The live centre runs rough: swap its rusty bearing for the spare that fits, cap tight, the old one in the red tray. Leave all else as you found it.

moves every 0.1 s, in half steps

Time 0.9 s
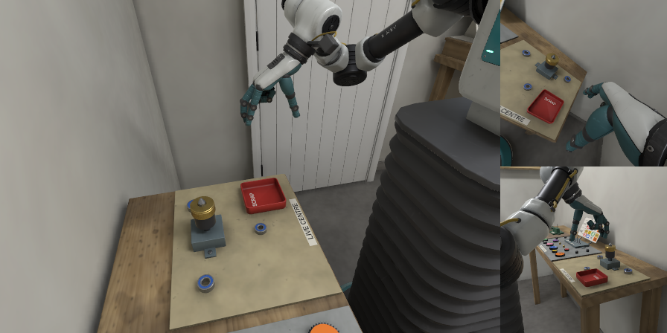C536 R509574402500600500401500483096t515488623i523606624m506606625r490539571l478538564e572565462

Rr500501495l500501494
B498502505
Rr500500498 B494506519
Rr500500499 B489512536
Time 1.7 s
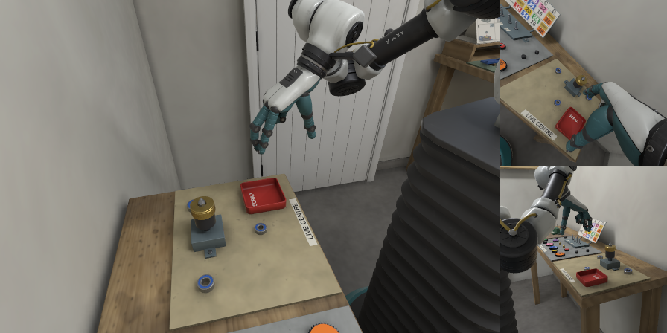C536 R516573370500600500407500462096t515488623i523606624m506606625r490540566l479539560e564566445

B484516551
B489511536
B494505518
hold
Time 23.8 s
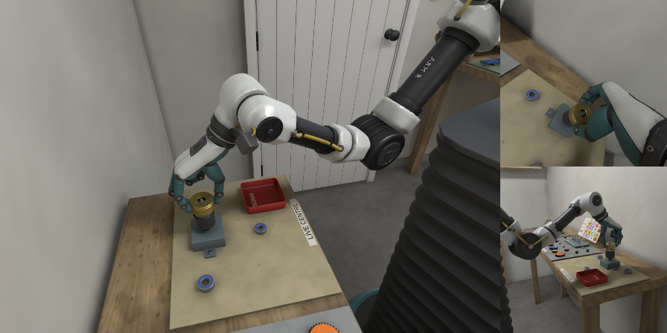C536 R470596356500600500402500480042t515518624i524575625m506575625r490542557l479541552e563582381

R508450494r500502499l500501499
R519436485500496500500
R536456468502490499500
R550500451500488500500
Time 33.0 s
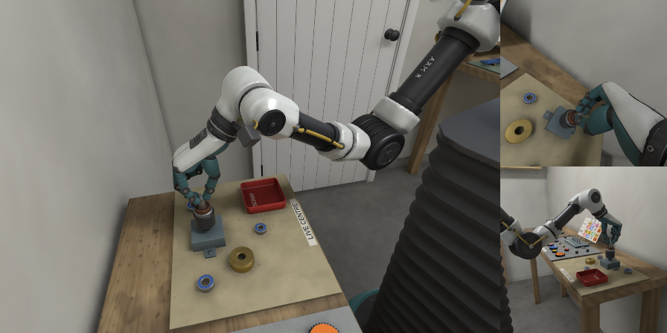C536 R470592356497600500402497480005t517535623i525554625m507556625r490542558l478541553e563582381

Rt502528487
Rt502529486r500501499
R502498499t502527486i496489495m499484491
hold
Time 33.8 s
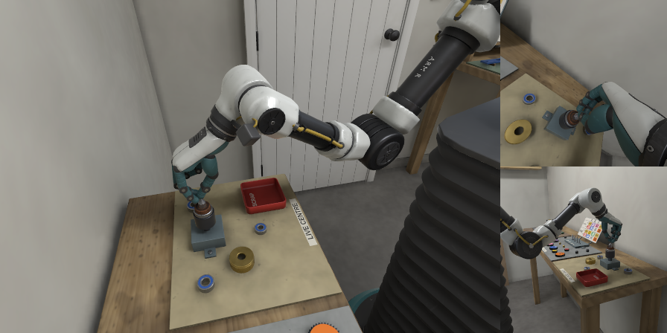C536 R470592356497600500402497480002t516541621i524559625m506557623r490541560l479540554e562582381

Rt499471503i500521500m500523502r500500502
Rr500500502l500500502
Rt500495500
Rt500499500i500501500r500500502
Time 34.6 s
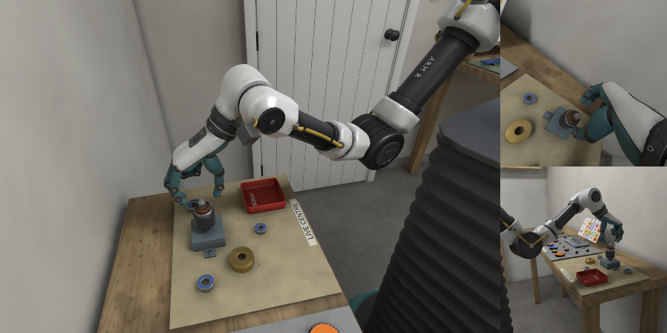C536 R470592356497600500402497480052t515513624i524580625m506580625r490541565l479539559e562581381

hold
hold
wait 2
R504516498t500505500i500495500m500495500
R504534500
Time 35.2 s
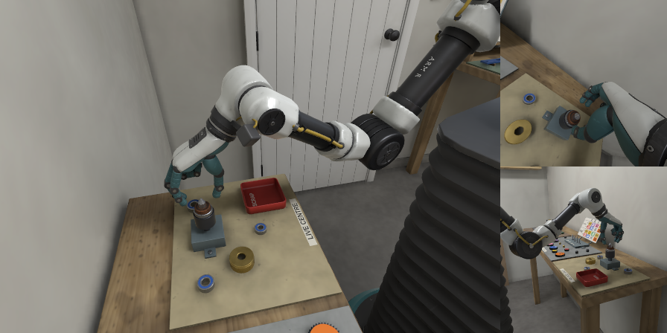C536 R470593356497600500402497480047t515515624i524578625m506578625r490541566l479539559e562582381

R504542500t500505500i500495500m500495500
R504532500t500504500i500496500m500495500
R504518498t500504500i500496500m500495500
Rt500504500i500496500m500495500
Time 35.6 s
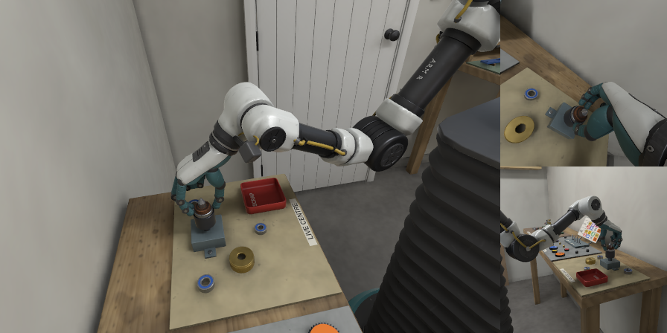C536 R470600356497600500402497480036t515521624i524572625m506571625r490541566l479539559e565584382

Rt500504500i500496500m500495500
Rt500501500i500496500m500495500
Rt500499500i500496500m501500500
Rt500502499i500501500m500499499
Rt501509498i500499499m500496498r500500499l500500499
hold
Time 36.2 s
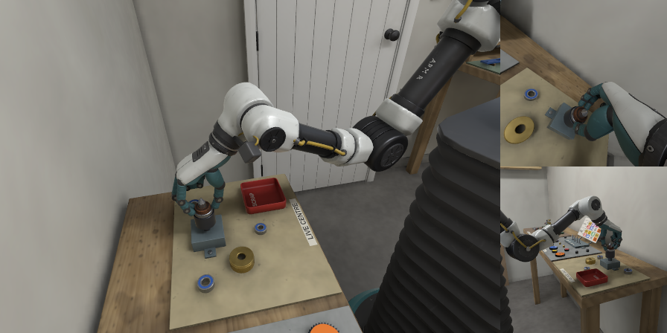C536 R470599356497600500402497480032t515522624i524569625m506569625r490541565l479539559e565584382

Ri499497500r500500498l500500498
Rr500500498
hold
Rm500496499
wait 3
R502498499
R502496499
hold
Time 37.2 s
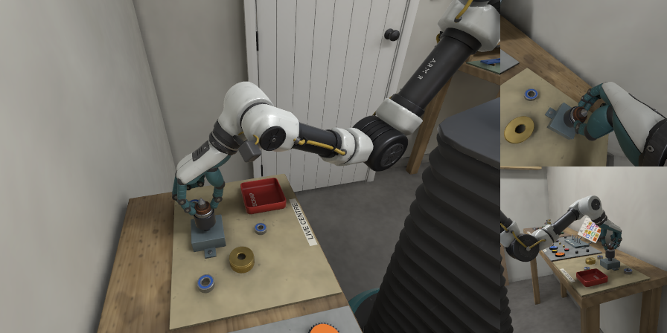C536 R470599356497600500402497480028t515524624i523568625m506568625r490541563l479539557e565583382

hold
R504496498i500498499l500500499
R504494498t500505499
Rr500500499
R502492499t500505500m500496499
Rt500506500i500497500m500495499
R502490499t500508499
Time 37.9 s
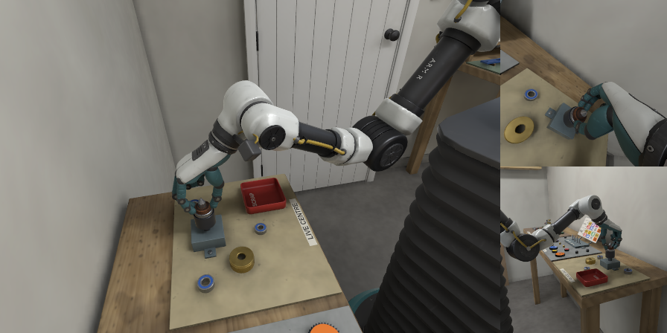C536 R470599356497600500402497480028t515525624i524567625m506567625r490541562l478539556e565583382

R504490498t500510498i500496499m500494498r500501499l501501499
R504488498t501512498i499494499m500492498
R504488498t501513497m499491497r500501498
R502488499t502514497i499493499l500500499
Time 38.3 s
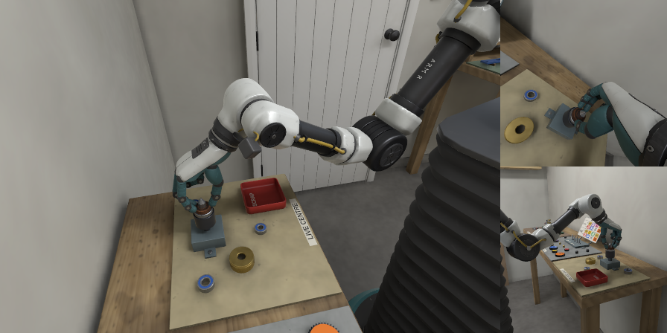C536 R470597356497600500402497480021t514529624i523564625m506564625r490542561l479540555e565583382

R502490499m500493498
R502494499t501505499i500498500
Rt501506498r500500501
R504492498t501508498
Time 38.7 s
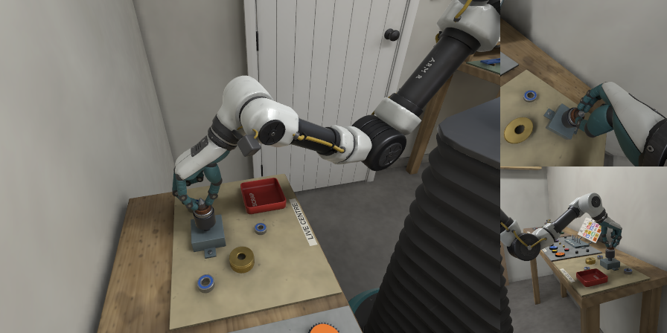C536 R470597356497600500402497480015t515532623i523561624m506564625r490542561l479540555e564583381

R504490498t501509497i500498499m500493497
R504488498t501510497
Rt501510497i500496499m500495499r500500499
R502490499t501510497i499496499
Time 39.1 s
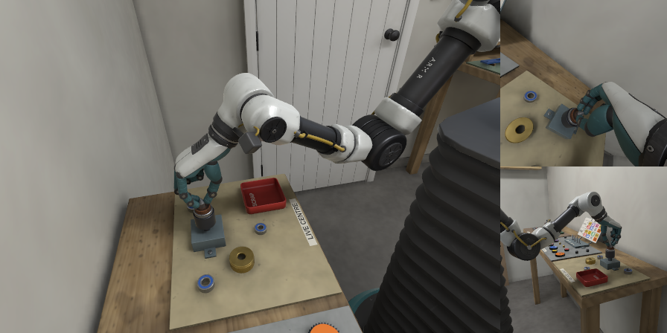C536 R470595356497600500402497480007t516537622i523559624m506557623r490542561l479540555e564583381

R502492499t500508498
R502492499t500504499i500499500
R501492497t500504499i500499500m500496499
R501492497t500505499i500498500
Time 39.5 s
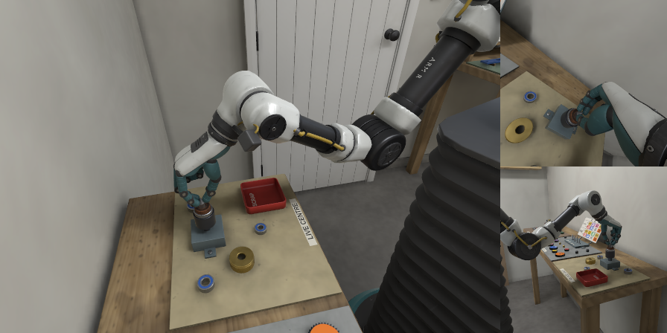C536 R470594356497600500402497480004t516538622i523557624m506557624r490541560l479540555e564582381

R502492499t500506499i500498500m499496499
R502492499t500508498i500497500m499495498
R502490499t500510497i500496499m500494497
R502490499t500506498i500498499m500497499
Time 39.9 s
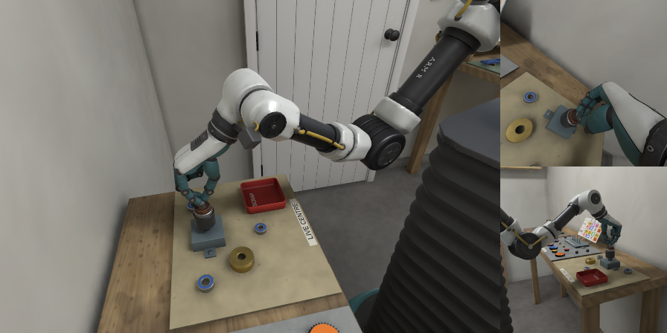C536 R470593356497600500402497480000t516541622i523554623m506552622r490541560l479540555e563582381

Rt500500501i500501501m500501502
R499492498t500499501m500502502r500500501l500500501
R502492499m500501501
Rt500502499i500499500m500499500r500499502l500500502
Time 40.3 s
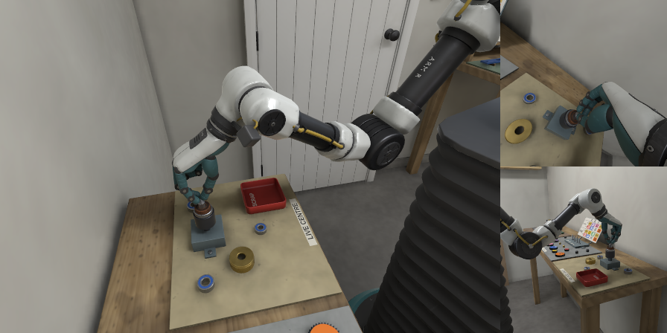C536 R470592356497600500402497480000t516540623i523555625m506553624r490541561l478540555e563582381

hold
R502496499t500503499i500498500m500498500
Rt500501500i500499500m500499500
Rt500501500
Rt500501500i500501500m500501500
Rt499492501i501508501m501509501r500500501l501499501
Rt499480502i501520502m501521502r500500502l501499502
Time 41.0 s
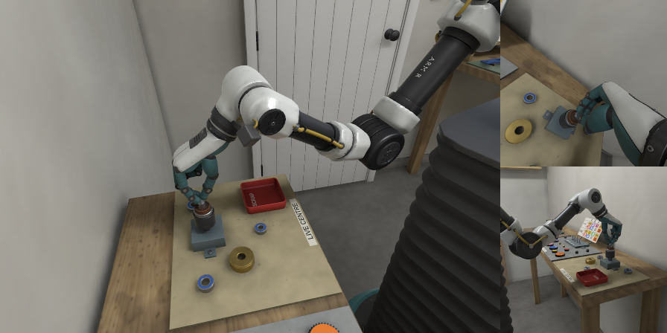C536 R470592356497600500402497480000t516540623i523556625m506554624r491540563l479540557e563582381

Rt499474502i501524501m500526501l500499502
Rr500500502l500500502
Rt500489500
hold
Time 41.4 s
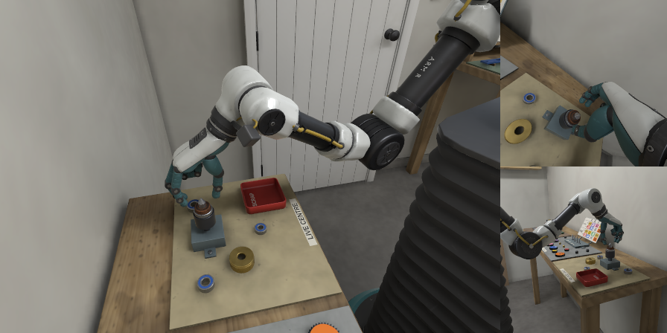C536 R470592356497600500402497480050t515515625i524579626m506580625r491540565l479539559e563582381

hold
R504496498
R504492498
R504490498
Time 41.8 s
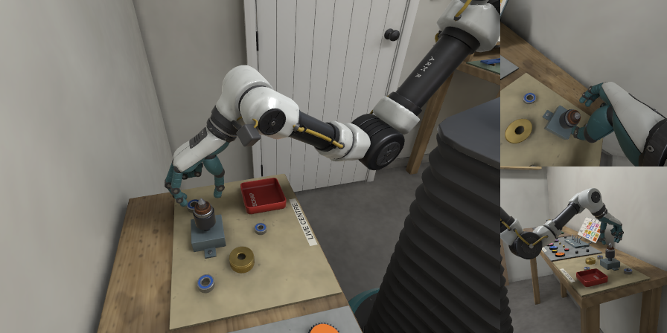C536 R470592356497600500402497480052t515513625i524580626m506580625r491540565l479539560e563582381

hold
hold
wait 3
R502514499t500506500i500494500m500495500
R502532499
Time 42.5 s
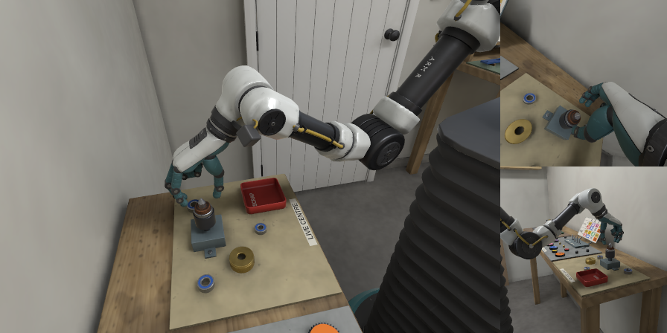C536 R470593356497600500402497480046t515516625i524577626m506578625r491540565l479539560e563582381

R504540500t500506500i500494500m500495500
R503530501t500505500i500493500m500495500
R502516499t500505500i500493500m500495500
Rt500505500i499493500m500495500
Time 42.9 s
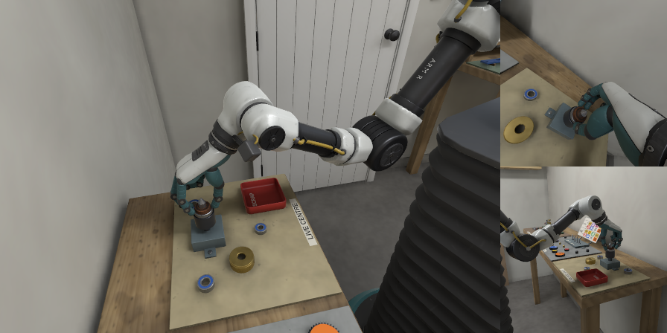C536 R470599356497600500402497480033t515522625i524569626m506571625r491540565l479539560e565583382

Rt500502500i499493500m500495500
Rt500500499i500498499m500495500
Rm500495500
Rm500495500
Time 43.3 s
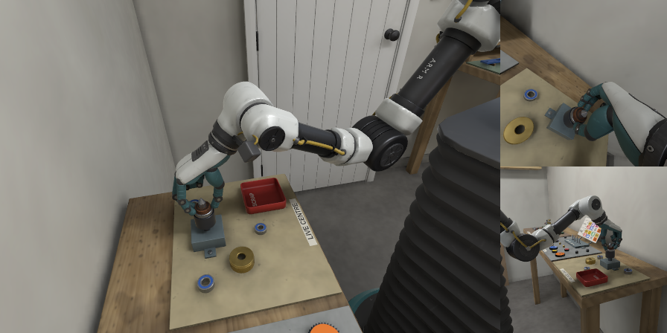C536 R470599356497600500402497480031t514521624i524567625m506566626r491540565l479539560e565583382

Rt501510499i499493499m500498499l500500499
Rr499500499l500500498
Ri499495499m500498498r499500498
Rt501507499i499495499m500497499
Rt501506499
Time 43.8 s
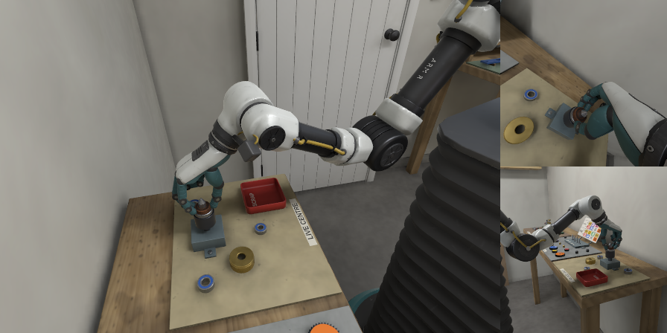C536 R470599356497600500402497480027t514524624i524566626m506567625r490540564l478539558e565583382

Rm500496499
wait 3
R504496500500498500500
hold
hold
R504494498t501508498i499493498m500495498r500501499l501500499
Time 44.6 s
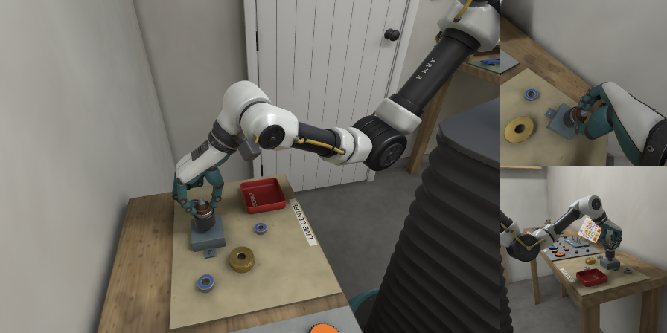C536 R470599356497600500402497479027t515525624i524566626m506567626r490541563l479539557e565583382

hold
Rt501510498i499492498m500494497r500500498l500501499
R504492498
R504490498t501512497i499492498m500493497r500500499l500500499
Rt502513497i499491498m500492497
R504488498
R504486498t502515496i498490497m500491496r500501499l501500499
R504484498
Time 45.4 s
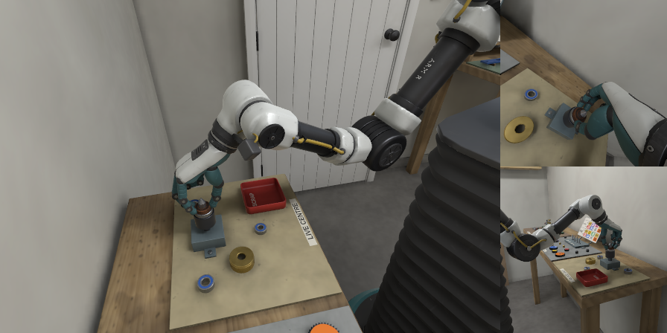C536 R470598356497600500402497479026t515525624i525565626m506566625r490541561l479540556e565583382

Rt502517495i498489496m500490496r500501499l500501499
R504486498t503520495i498487496m500490497r500500499
R504494500t502513497i499493498m500494499
R502494499t502513496r500500499
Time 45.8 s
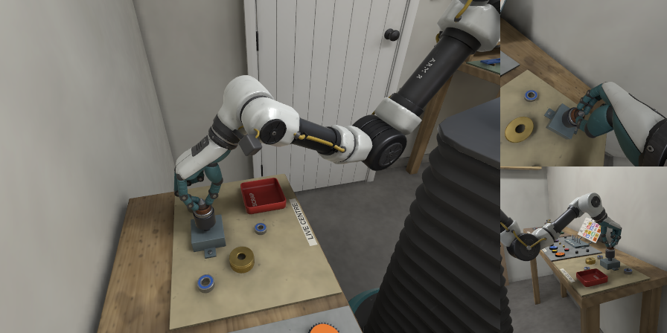C536 R470596356497600500402497479009t516535622i524560625m506558622r490541560l478541555e564583382

R500494500t501513496i498490497m499496499
R500492500t501514495i499491498m499494498l501500499
R502490499t502515495
R502490499t502518494i499490497m500494498
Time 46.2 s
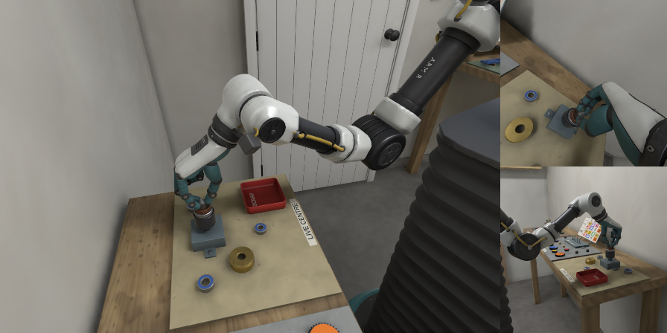C536 R470596356497600500402497479006t515535623i524557625m505556622r490541560l479541554e564583382

R502490499t502520493i498489497m500493498r500500499
R502490499t503521492i497489496m500492497
R501488497t503523491i497487496m500490496
Rt503525490i497486495r500501499l500500499
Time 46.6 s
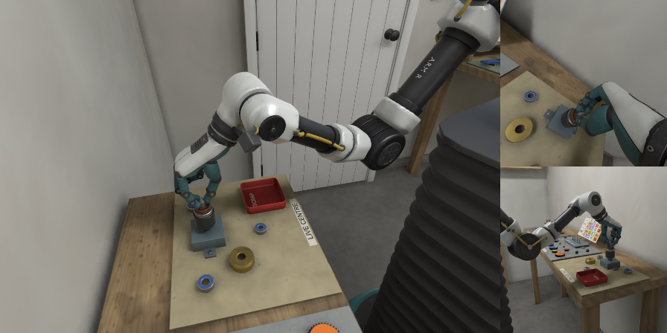C536 R470595356497600500402497479005t515535623i524556625m506555623r490541559l479541554e564582382

R502490499t503526489m500489495
R502490499t503528488i496486494m499489494
R503488497
R503488497t504529486i496485493m499487493r500500499
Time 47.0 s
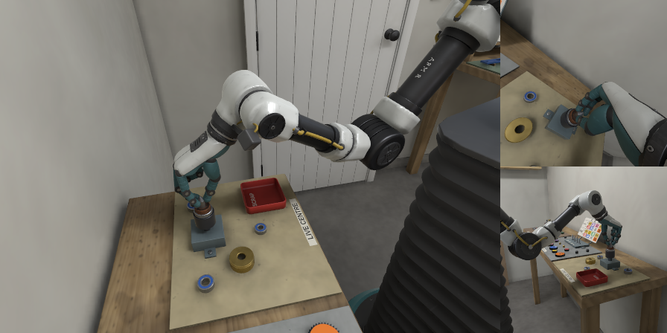C536 R470594356497600500402497479005t515536623i524556626m506555624r490542558l479541553e563582381

R502488499
R502490499t504531485i496484493m499486492l500501499
R503490497
R503488497t504532483i495483492m499485491r499501499
